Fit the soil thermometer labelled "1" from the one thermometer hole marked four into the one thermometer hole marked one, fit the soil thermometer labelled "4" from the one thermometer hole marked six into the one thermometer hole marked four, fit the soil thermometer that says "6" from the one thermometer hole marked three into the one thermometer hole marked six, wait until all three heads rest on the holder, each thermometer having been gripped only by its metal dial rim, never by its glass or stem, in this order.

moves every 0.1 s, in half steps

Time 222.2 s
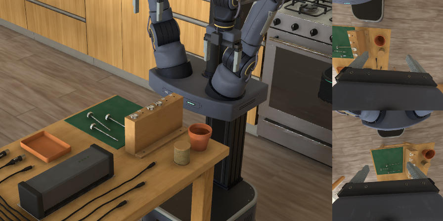C530 R484681746500600500574500433110e482640822 L548694666500600500574500433110e597643727

R500500503 L500498503500500500460
L488506505500500500460
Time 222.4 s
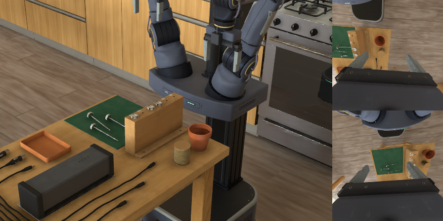C530 R484681746500600500574500433110e482640822 L548694666500600500574500433110e597643727

L468518510500500500460
R501498501 L444534515500500500460
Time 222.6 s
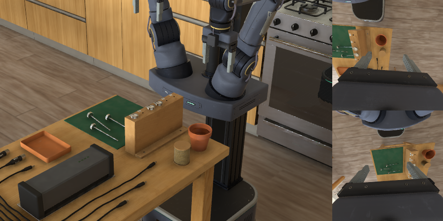C530 R484681746500600500574500433110e482640822 L544696667500600500574500433083e597643726

L424546520500500500460
L415552522500498500462
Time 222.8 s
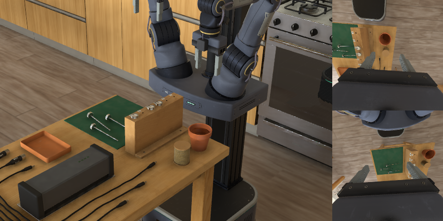C530 R484681746500600500574500433110e482640822 L536702669501600500574500433070e594643723

L414552523
L411554523
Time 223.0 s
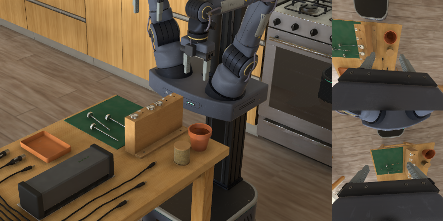C530 R484681746500600500574500433110e482640822 L527707671501600501575500434068e590643719

L412552522
L411552523
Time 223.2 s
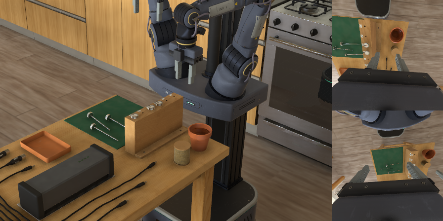C530 R484681746500600500574500433110e482640822 L519712673501600500575500434046e584644715

L414552523
L415552522
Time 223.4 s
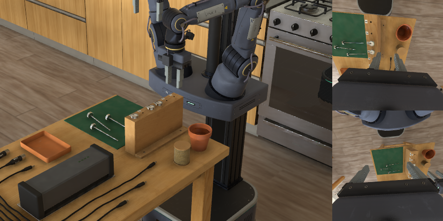C530 R484681746500600500574500433110e482640822 L510717675501600500575500434038e578645711

L415554522
L422556521499498501500
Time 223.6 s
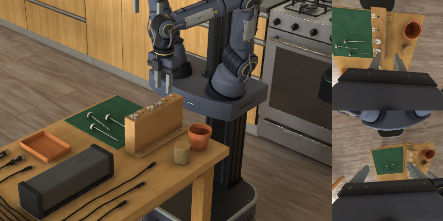C530 R484681746500600500574500433110e482640822 L499724678501600500575500434038e571646708

L431560519
L453558513
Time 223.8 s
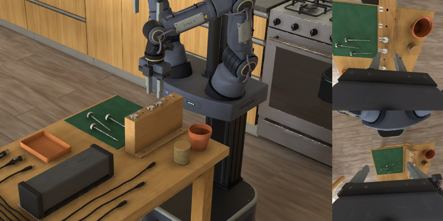C530 R484681746500600500574500433110e482640822 L494730679501600500575499434038e564648705

L473552508
L488538505
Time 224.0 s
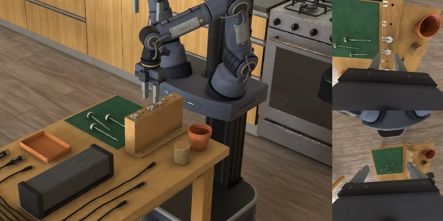C530 R484681746500600500574500433110e482640822 L490735680501600500575499434038e560650704

hold
hold
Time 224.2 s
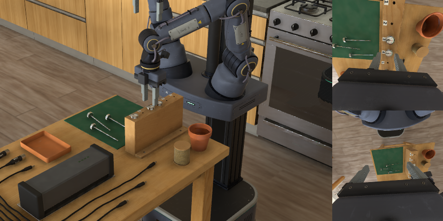C530 R484681746500600500574500433110e482640822 L490738680501600500575500434038e559650703

hold
hold
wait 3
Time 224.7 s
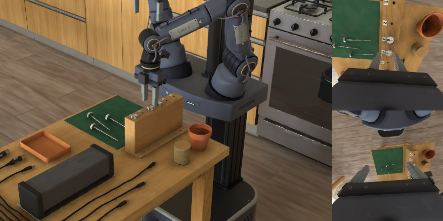C530 R484681746500600500574500433110e482640822 L490737680500600500575500434038e559650703

hold
L503508500500500500494
L504518502
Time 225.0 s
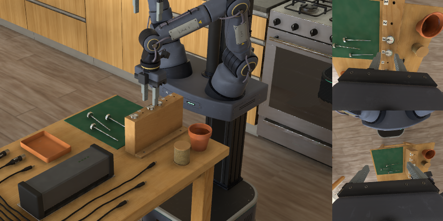C530 R484681746500600500574500433110e482640822 L490738680500600500575500434038e559650703

L506524500
L506522500
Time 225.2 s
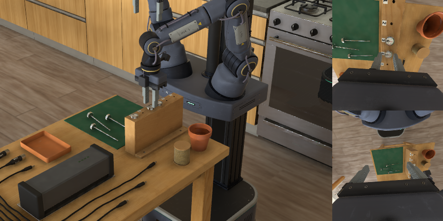C530 R484681746500600500574500433110e482640822 L490741680500600500575500434032e558651703

L503512500
L501504501
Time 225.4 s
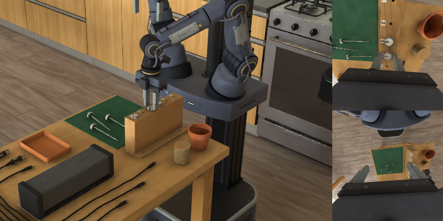C530 R484681746500600500574500433110e482640822 L490742680500600500575500434032e558651702

hold
L501498501500500500468
L501498501
hold
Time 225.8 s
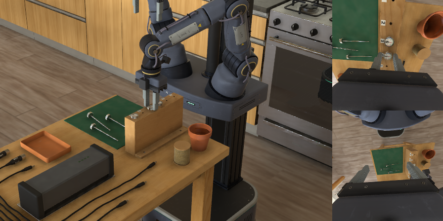C530 R484681746500600500574500433110e482640822 L490742680500600500575500434032e558651702

hold
hold
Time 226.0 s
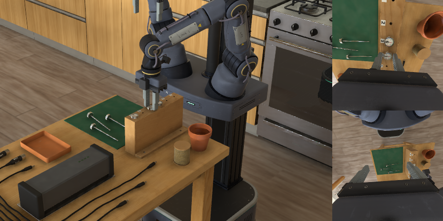C530 R484681746500600500574500433110e482640822 L490742680500600500575500434030e558651702

hold
hold
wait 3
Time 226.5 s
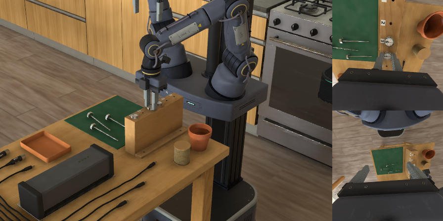C530 R484681746500600500574500433110e482640822 L490742680500600500575500434024e558651702

L500488503
L500476503
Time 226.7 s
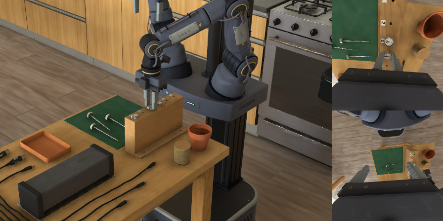C530 R484681746500600500574500433110e482640822 L490741680501600500575500434024e558651702

L500458503
L501446501
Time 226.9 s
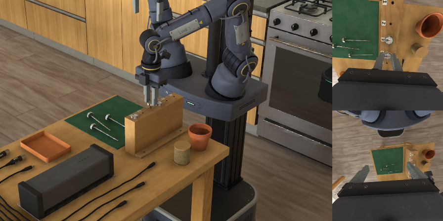C530 R484681746500600500574500433110e482640822 L490736680500600500575500434024e559650703

L501434501
L501428501
